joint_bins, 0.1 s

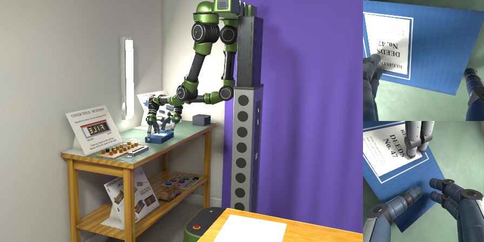R joints -6 -5 91 25 -89 13, 496 -103 54, 57 25 -78, 81 -34 48, 10, tips 0 -10 142, 12 17 147, -12 17 146. L joints -26 18 64 -26 -98 -58, 515 36 38, 2 -17 -99, -9 98 -17, 126, tips 0 75 146, 12 -73 147, -12 -73 147. Torso joints 718. Base. Camera -693 2249 618, 40 -90 -19, -91 -41 1

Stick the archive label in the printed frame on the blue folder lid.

125 125 137 127 123 133 73 128 126 128 128 128 128 128 128 128 129 123 140 127 122 124 255 128 128 128 128 128 128 128 128 128 128 128 128 128
